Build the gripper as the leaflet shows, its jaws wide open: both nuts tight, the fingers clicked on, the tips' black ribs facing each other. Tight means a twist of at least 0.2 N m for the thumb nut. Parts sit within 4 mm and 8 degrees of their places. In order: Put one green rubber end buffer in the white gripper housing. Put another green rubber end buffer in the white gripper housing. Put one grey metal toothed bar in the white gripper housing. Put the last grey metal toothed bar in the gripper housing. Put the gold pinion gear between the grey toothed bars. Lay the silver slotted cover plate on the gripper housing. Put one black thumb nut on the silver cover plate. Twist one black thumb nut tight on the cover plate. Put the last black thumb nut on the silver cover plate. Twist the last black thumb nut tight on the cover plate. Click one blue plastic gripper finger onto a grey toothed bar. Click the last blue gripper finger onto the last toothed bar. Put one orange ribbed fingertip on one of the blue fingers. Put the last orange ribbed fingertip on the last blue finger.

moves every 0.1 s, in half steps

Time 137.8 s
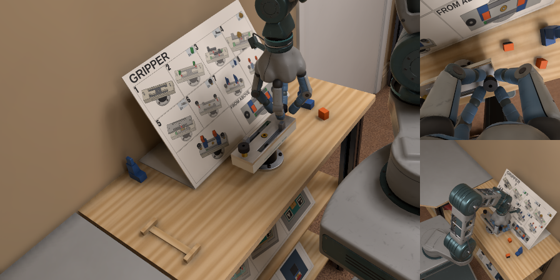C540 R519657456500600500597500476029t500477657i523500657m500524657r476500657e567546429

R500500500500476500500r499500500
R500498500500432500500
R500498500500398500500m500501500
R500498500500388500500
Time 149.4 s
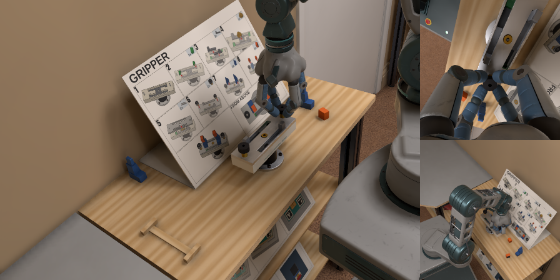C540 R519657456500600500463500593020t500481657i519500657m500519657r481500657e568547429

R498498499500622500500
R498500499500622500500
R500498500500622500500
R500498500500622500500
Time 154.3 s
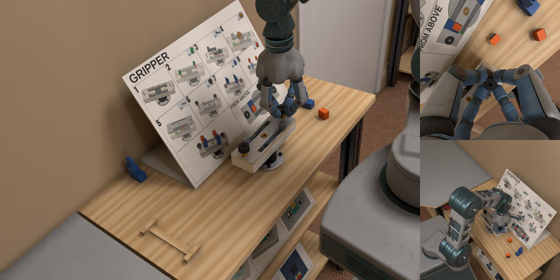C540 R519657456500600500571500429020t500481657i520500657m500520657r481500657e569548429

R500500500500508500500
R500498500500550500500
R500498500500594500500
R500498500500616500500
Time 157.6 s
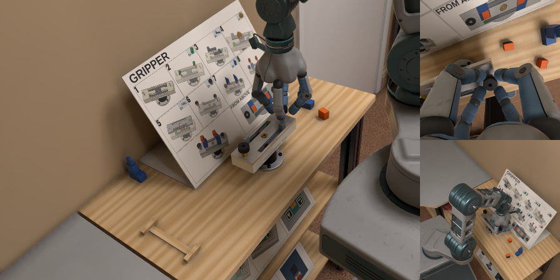C540 R519658456500600500597500475028t500477657i523500657m500524657r476500657e567546429

R500500500500432500500
R500498500500398500500
R500498500500386500500m500501500
R500500500500384500500e507506504
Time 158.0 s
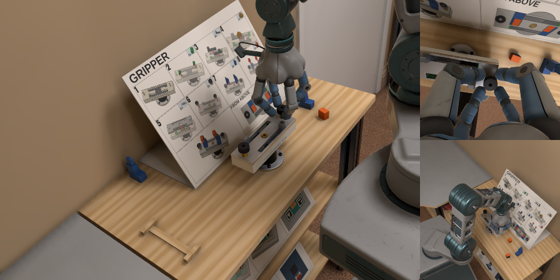C540 R519657456500600500593500537030t500476657i525500657m500525657r476500657e567546429

R500500500500384500500
R502500501500386500500
R498500499500386500500
R498500499500386500500
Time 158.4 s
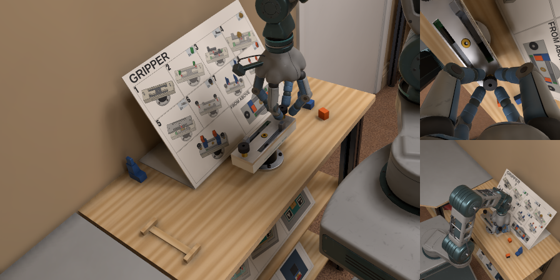C540 R519657456500600500535500594031t500476657i525500657m500525657r476500657e568547429

R500500500500386500500
R500500500500386500500
R500500500500384500500
R500500500500384500500
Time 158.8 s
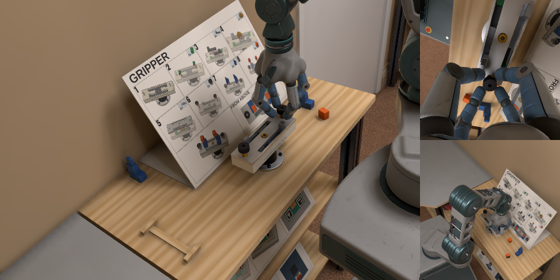C540 R519657456500600500454500589031t500476657i525500657m500525657r476500657e568547429

R500500500500386500500
R500500500500386500500
R500500500500386500500
R500500500500386500500
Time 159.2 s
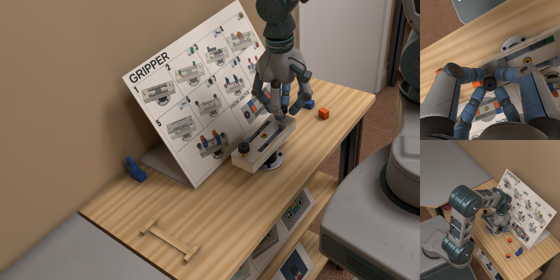C540 R519657456500600500403500525031t500476657i525500657m500525657r476500657e568547429

R500500500500386500500
R500498500500384500500
R500498500500384500500
R500500500500386500500
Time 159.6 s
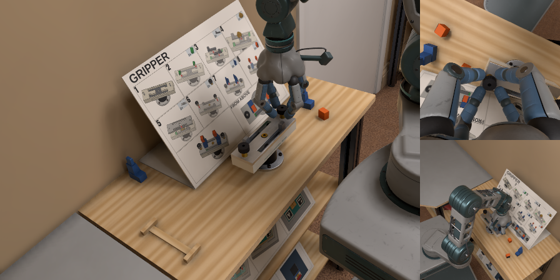C540 R519657456500600500416500445031t500476657i525500657m500525657r476500657e568547429

R500500500502386501500
R500500500502386501500e504506499
R500500500500386500500
R502500501500386500500t500504500i496500500m500496500r504500500
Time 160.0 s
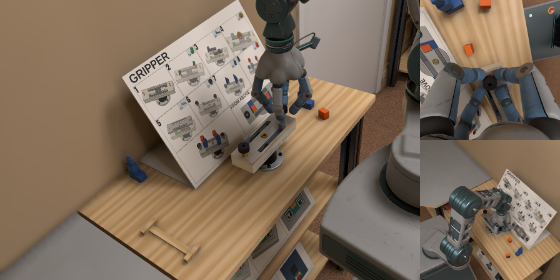C540 R519657456500600500484500401031t500476657i525500657m500525657r476500657e569547429

R500500500500384500500
R501500498502410501500m500496500r504500500
R500500500502454501500t500504500i496500500m500496500r504500500
R500500500t500499500i496500500m500496500r504500500
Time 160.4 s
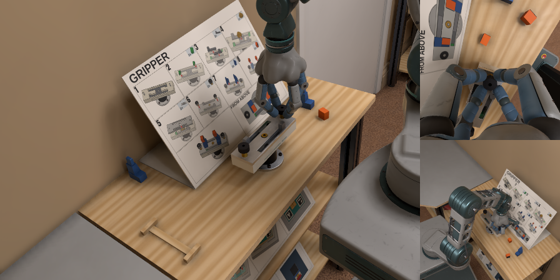C540 R519657456500600500544500410023t500479657i522500657m500521657r479500657e569547429

Rt500499500i499500500m500499500r501500500
Rt500507496i488500494m500488494r512500494
R500500500500508500500t500516492i477500487m500477487r523500487
R500500500500548500500t500521489i469500480m500469480r531500480
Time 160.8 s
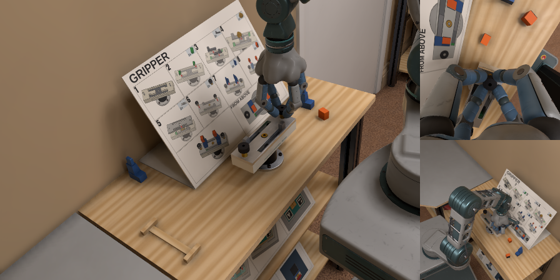C540 R519657456500600500543500410020t500480656i520500657m500519657r481500657e569547429

R500500500500590500500
R500498500500610500500
R500498500498614499500
R500498500498614499500
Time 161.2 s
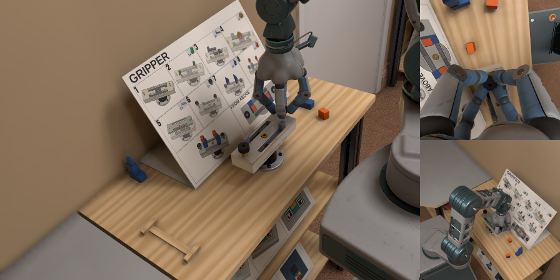C540 R519658456500600500473500404018t500481656i519500656m500518656r482500657e569547429

R500498500500614500500e502504501
R500498500500614500500
R501498498500616500500
R501498498500616500500
